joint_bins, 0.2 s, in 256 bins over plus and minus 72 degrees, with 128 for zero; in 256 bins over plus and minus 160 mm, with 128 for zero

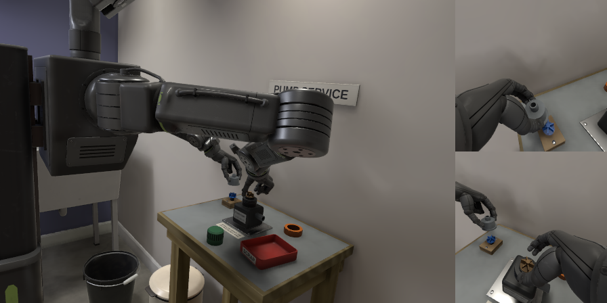R joints 93 56 -116 120 39 -35 99, 496 -118 113, -2 46 -89, 100 5 0, 44, tips 13 13 105, 20 70 106, 5 69 105, -8 34 55, -18 33 49. L joints 76 41 -96 104 39 -43 97, 564 52 97, 2 -50 -87, -100 -5 0, 30, tips 13 -17 104, 20 -60 105, 5 -59 106, -9 -36 47, -18 -35 43. Torso joints 737. Camera -112 -748 421, 61 76 -21, 79 -61 9

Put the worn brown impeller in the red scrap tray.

128 128 128 128 128 126 129 136 128 129 127 129 130 128 128 129 128 128 127 128 128 128 128 128 128 128 128 128 128 128 48 128 128 128 128 128 128 128 128 128 128 128 128 128 128 128 128
